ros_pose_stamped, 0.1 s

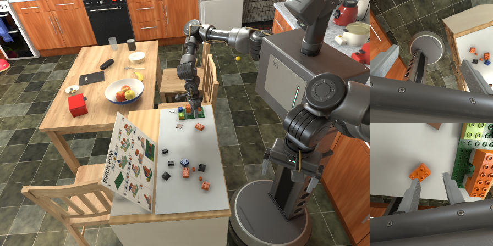R 364 -394 105, 0 0 -100, 3 -100 0, 41. L 351 339 462, 0 0 -100, 64 -77 0, 110. Base. Camera 701 633 1078, -19 -70 -69, -94 33 -8
right_pose: {position: {x: 0.3639, y: -0.3944, z: 0.1049}, orientation: {x: 1.000, y: 0.013, z: 0.001, w: 0.000}}
right_gripper: {position: 0.0405}
left_pose: {position: {x: 0.3514, y: 0.3393, z: 0.4621}, orientation: {x: 0.941, y: 0.339, z: -0.002, w: 0.000}}
left_gripper: {position: 0.1100}
base: {forward: 0.0000, left: 0.0000, turn_left: 0.000}

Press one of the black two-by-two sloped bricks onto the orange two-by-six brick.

right_pose: {position: {x: 0.3769, y: -0.3407, z: 0.0997}, orientation: {x: 0.997, y: 0.083, z: 0.001, w: 0.000}}
left_pose: {position: {x: 0.3507, y: 0.3392, z: 0.4622}, orientation: {x: 0.941, y: 0.339, z: -0.002, w: 0.000}}
